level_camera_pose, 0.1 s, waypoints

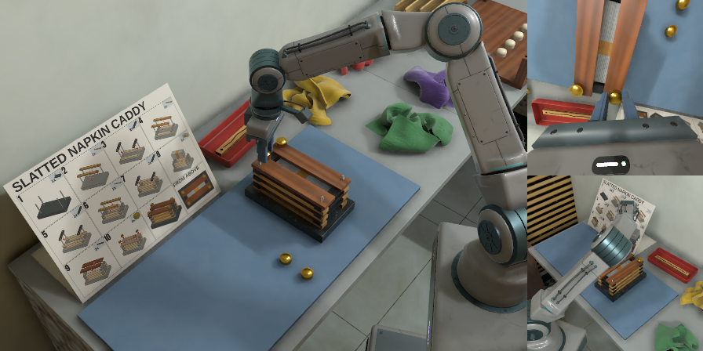R 2 927 938, -1 100 -1, -37 -1 -93, 24. Base. Camera 1091, 0 73 68, 100 0 0
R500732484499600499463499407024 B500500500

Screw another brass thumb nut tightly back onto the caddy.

R497733486499600499463499407000
